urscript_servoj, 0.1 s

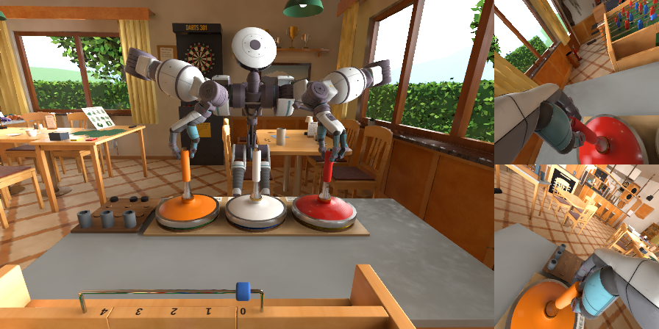R joints 143 42 -119 109 -93 106 -25, 682 -273 276, 1 1 -100, -8 -100 -1, 22, tips 16 38 152, 31 82 154, 5 78 154. L joints 147 57 -120 124 61 -82 100, 680 281 274, -1 2 -100, -85 -52 0, 23, tips 22 -37 153, 31 -82 155, 5 -80 154. Torso joints 404. Base. Camera 1563 -43 505, -96 1 -29, 1 100 1
servoj([2.5045, 0.7397, -2.0754, 1.9047, -1.6156, 1.8544, -0.4352]) # right
rq_move(208) # right
set_thumb([0.016, 0.038, 0.152]) # right
set_index([0.031, 0.082, 0.154]) # right
set_middle([0.005, 0.078, 0.154]) # right
servoj([2.5621, 0.9989, -2.1028, 2.1649, 1.0630, -1.4292, 1.7480]) # left
rq_move(206) # left
set_thumb([0.022, -0.037, 0.153]) # left
set_index([0.031, -0.082, 0.155]) # left
set_middle([0.005, -0.080, 0.154]) # left
set_torso([0.404])
set_base([0.000, 0.000, 0.0000])

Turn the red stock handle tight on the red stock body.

servoj([2.5046, 0.6798, -2.1137, 1.7744, -1.4067, 1.8873, -0.1775]) # right
rq_move(239) # right
set_thumb([0.025, 0.050, 0.149]) # right
set_index([0.030, 0.075, 0.152]) # right
set_middle([0.006, 0.077, 0.153]) # right
servoj([2.5417, 1.1309, -2.0784, 2.1741, 1.0511, -1.1472, 1.2764]) # left
rq_move(238) # left
set_thumb([0.023, -0.049, 0.150]) # left
set_index([0.030, -0.073, 0.153]) # left
set_middle([0.006, -0.077, 0.153]) # left
set_torso([0.405])
set_base([0.000, 0.000, 0.0006])
